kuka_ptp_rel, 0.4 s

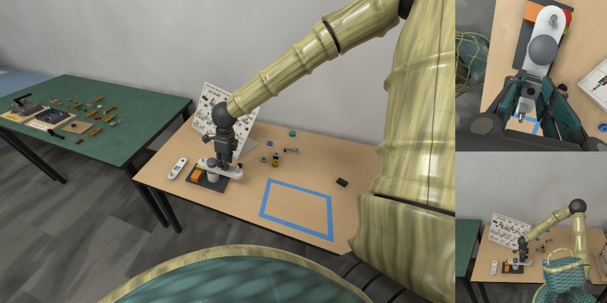R joints 136 30 33 125 -68 -47 13, 591 -142 157, 1 1 -100, 80 -59 0, 27. Torso joints 646. Base. Head -16 45. Camera 129 -23 697, 68 -19 -71, -27 -96 0

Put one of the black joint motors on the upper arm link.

PTP_REL {A1 -0.15, A2 -0.13, A3 -0.12, A4 -0.08, A5 -0.08, A6 0.21, A7 0.27}
GRIP(18.2)
